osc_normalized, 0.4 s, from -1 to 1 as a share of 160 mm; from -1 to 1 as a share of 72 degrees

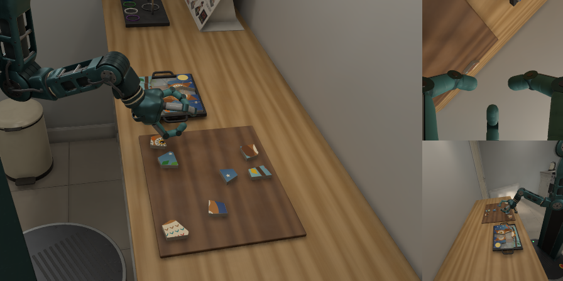R 378 -273 111, 84 -39 -36, 42 5 91, 49, tips 0 -33 136, 28 16 137, -28 16 137. Base. Camera -249 -1008 809, 54 56 -63, 76 -65 7

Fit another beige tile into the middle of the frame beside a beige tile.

[-0.353, -0.493, -0.031, 0.265, -0.156, -0.458, 0.34, 0.000, 0.000, 0.000, 0.000, 0.000, 0.000, 0.000, 0.000, 0.000, 0.000, 0.000, 0.000]
